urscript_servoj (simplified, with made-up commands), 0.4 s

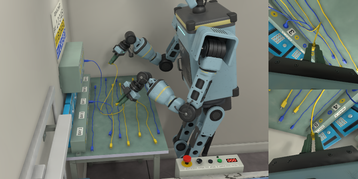R joints 25 16 2 119 15 -96 36, 493 -326 184, 62 -2 -78, 41 86 31, 11. L joints 21 5 -38 111 -14 -82 76, 461 71 95, 69 -2 -72, -45 78 -44, 11. Torso joints 511. Base. Camera 489 1644 982, -6 -89 -46, -100 8 -2
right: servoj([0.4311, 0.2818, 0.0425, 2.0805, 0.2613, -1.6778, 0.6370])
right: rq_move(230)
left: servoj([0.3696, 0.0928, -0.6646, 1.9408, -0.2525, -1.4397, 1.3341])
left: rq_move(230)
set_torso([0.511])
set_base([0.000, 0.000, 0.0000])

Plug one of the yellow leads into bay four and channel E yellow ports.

right: servoj([0.6370, 0.2574, -0.0472, 2.1058, 0.3732, -1.8559, 0.5864])
right: rq_move(255)
left: servoj([0.4131, 0.0216, -0.8212, 1.8153, -0.2499, -1.1268, 1.3357])
left: rq_move(255)
